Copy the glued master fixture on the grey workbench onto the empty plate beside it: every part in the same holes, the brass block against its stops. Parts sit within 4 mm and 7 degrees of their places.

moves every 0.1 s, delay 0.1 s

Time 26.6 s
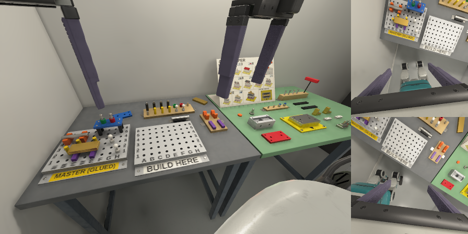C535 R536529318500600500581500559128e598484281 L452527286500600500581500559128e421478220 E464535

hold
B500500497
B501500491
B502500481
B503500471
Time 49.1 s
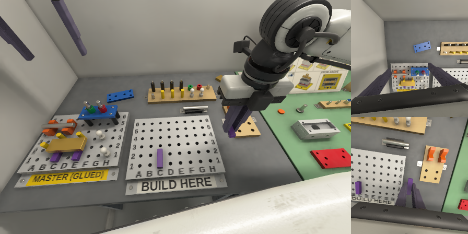C552 R537582301501600501600499507015e610529295 L415544340500600500598500521128e404493267 E488551

R454503479e454493528
R456505480
R458506481
R463507484
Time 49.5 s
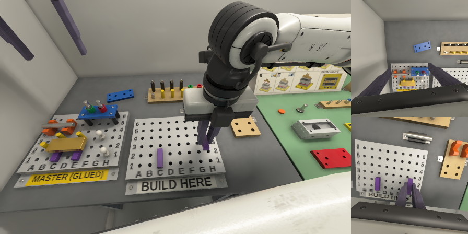C552 R517583292501600500600499507015e589525308 L415543340500600500598500521128e404493267 E488551

R470509487
R480511490
R488511494
R494510498
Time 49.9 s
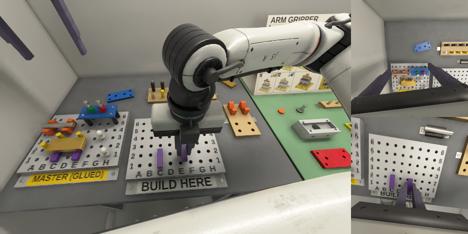C552 R504587286501600500600499507015e573526313 L415543340500600500598500521128e404493267 E488551

R498508499
R500504500
hold
hold
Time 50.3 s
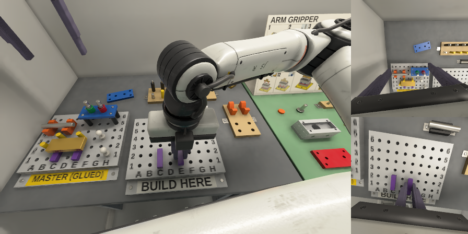C552 R502590285500600500600500507015e572528313 L415543340500600500598500521128e404493267 E488551

hold
R500501500
R500503500
R500505500
R500506500
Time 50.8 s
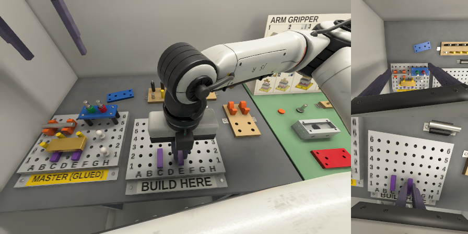C552 R502591285500600500600500507015e572528313 L415543340500600500598500521128e404493267 E488551

R500506500
R500506500
R500504500
hold
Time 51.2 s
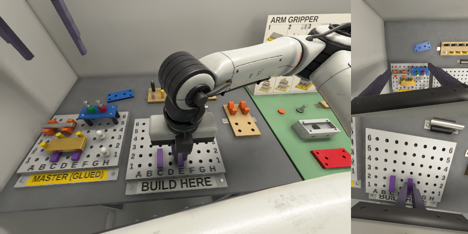C552 R502594285500600500600500507015e572530313 L415543340500600500598500521128e404493267 E488551

R500500500
hold
hold
R500500500500500500510
R500500500500500500508
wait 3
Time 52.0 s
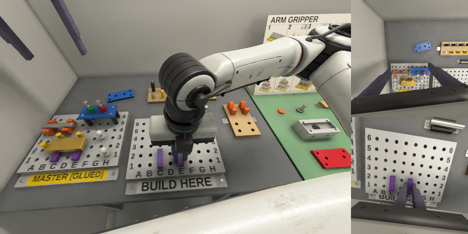C552 R502594285500600500600500507023e572530313 L415543340500600500598500521128e404493267 E488551

hold
R500497500500500500506
R500492500
R503483503
R508475507
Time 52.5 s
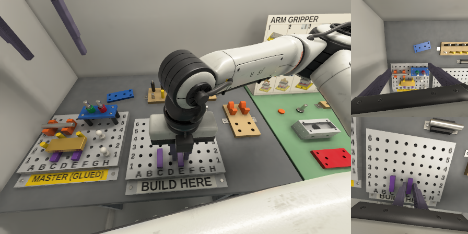C552 R502592285500600500600500507029e572529313 L415543340500600500598500521128e404493267 E488551

R517472515
R527475525e534488489
R534481532
R537486535
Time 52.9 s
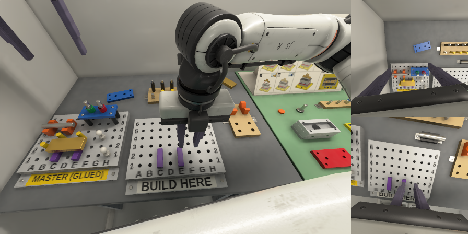C552 R509581292500600500600500507029e582524310 L415543340500600500598500521128e404493267 E488551

R538490535
R538494536
R538497536
R539499536
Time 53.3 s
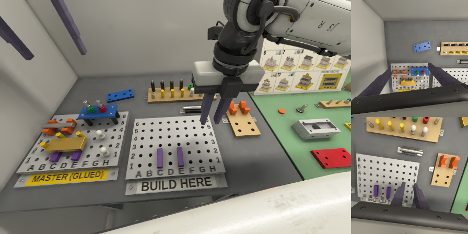C552 R526576308499600500600501507029e599526302 L415543340500600500598500521128e404493267 E488551

R539502537e523504483
R537505536e519504485
R535508533e515503487
R531512529
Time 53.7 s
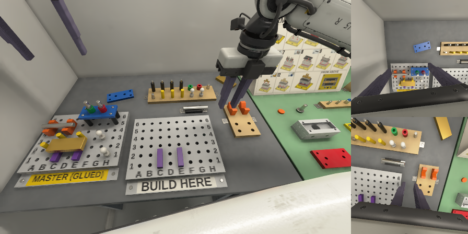C552 R543577324499600500600501507029e610529295 L415544340500600500598500521128e404493267 E488551

R523514523
R514517514
R508516507
R503512503
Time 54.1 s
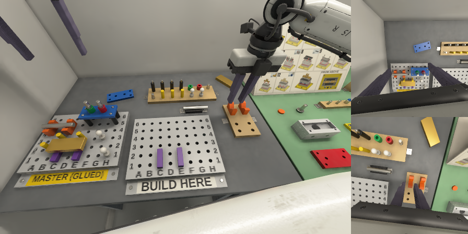C552 R553583333500600500600500507029e614531291 L415544340500600500598500521128e404493267 E488551

R500507501
R499503500
hold
hold
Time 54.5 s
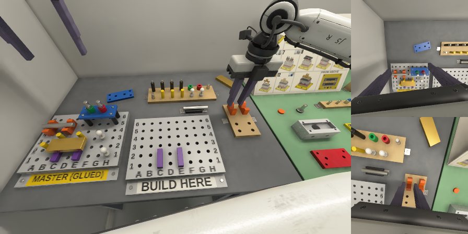C552 R554587334500600500600500507029e614532291 L415544340500600500598500521128e404493267 E488551

R499505500
R499511500
R500516500
R501518500
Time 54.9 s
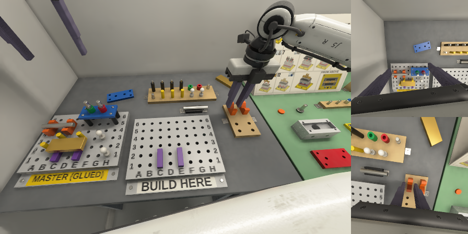C552 R554590334500600500600500507029e614533291 L415544340500600500598500521128e404493267 E488551

R500514500
R500508500
R500504500
hold
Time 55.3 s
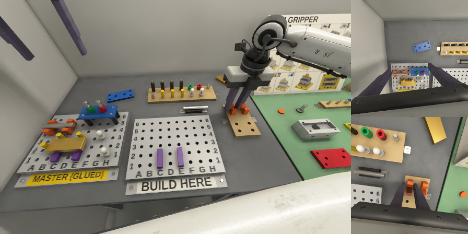C552 R554595334500600500600500507029e615535291 L415544340500600500598500521128e404493267 E488551

hold
R500500500500500500471
hold
hold
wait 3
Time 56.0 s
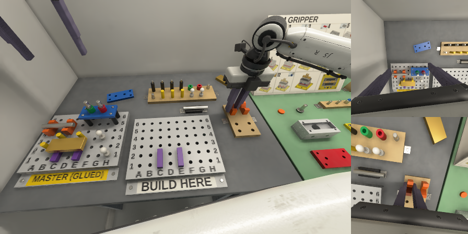C552 R554596334500600500600500507018e615535290 L415544340500600500598500521128e404493267 E488551

R500498500
R500494500
R500488500
R499481500
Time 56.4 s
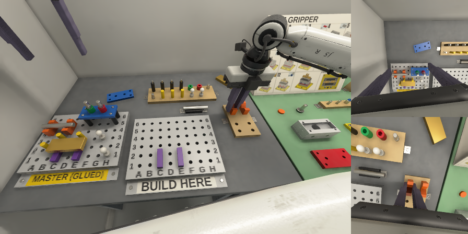C552 R554594334500600500600500507017e615535290 L415544340500600500598500521128e404493267 E488551

R496477499
R485479495
R472482490
R461486486
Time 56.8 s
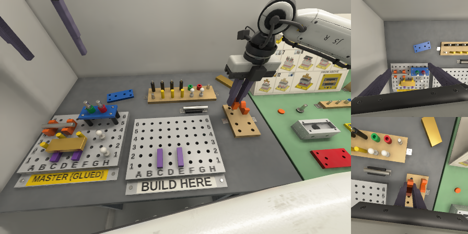C552 R551586333500600500600500507017e613532292 L415544340500600500598500521128e404493267 E488551

R454489484e472492522
R451492483e467492523
R450494483e464492522
R450496483
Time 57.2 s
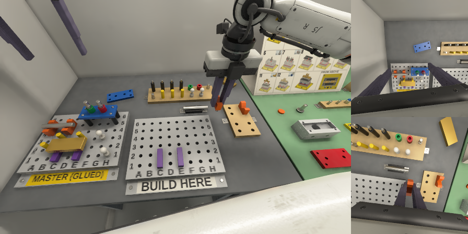C552 R532580327501600500600499507017e601529302 L415544340500600500598500521128e404493267 E488551

R451497483
R450498483
R450500483
R450502483
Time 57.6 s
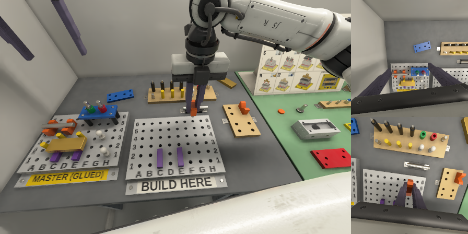C552 R510579319501600500600499507017e582527310 L415544340500600500598500521128e404493267 E488551

R450503483
R451504484
R453507484
R458510485
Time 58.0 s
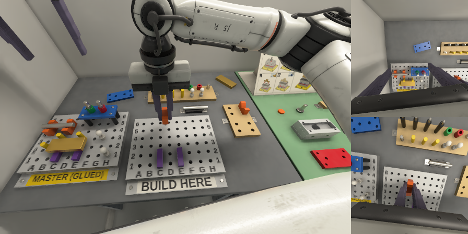C552 R488580312501600500600499507017e561526314 L415544340500600500598500521128e404493267 E488551

R464512488
R475514492
R485516495
R494513498
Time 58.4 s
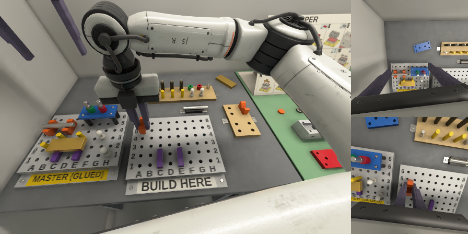C552 R472586306501600500600499507017e546527313 L415544340500600500598500521128e404493267 E488551

R498509499
R500504500
Re501497500
hold
